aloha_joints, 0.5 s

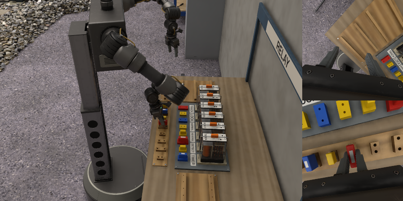R joints 52 18 -116 110 -74 -64 19, 310 -168 46, 31 -7 -95, -21 -98 0, 17. L joints 94 42 -112 120 -72 -13 8, 454 290 267, 9 4 -99, 38 -93 0, 71. Torso joints 904. Base. Camera 102 -1559 1255, 8 80 -60, 99 -12 -3
[1.632, 0.731, -1.962, 2.089, -1.259, -0.232, 0.144, 0.64, 0.910, 0.319, -2.029, 1.924, -1.290, -1.122, 0.338, 0.15, 0.904, 0.000, 0.000, 0.000]

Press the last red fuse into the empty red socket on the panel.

[1.632, 0.728, -1.962, 2.091, -1.260, -0.233, 0.149, 0.64, 1.093, 0.128, -2.047, 1.794, -1.286, -0.879, 0.391, 0.07, 0.904, 0.000, 0.000, 0.000]
